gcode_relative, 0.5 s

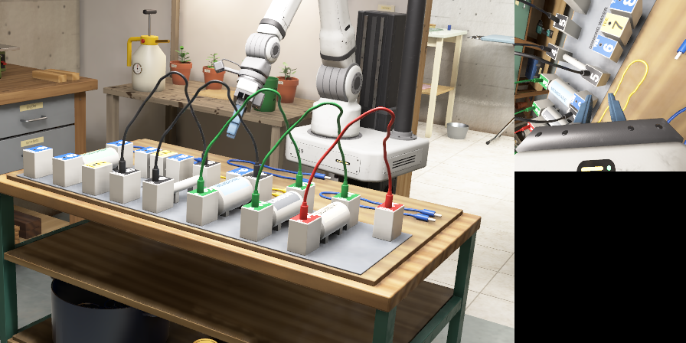R 576 58 1009, 50 5 -87, -66 -62 -42, 28. Base. Camera 1876 1263 1424, -73 -63 -28, -66 75 6

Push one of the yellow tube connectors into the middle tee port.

G91 G1 X-15.7 Y75.5 Z-24.4 A10.4 B15.8 C-7.1 S28.3
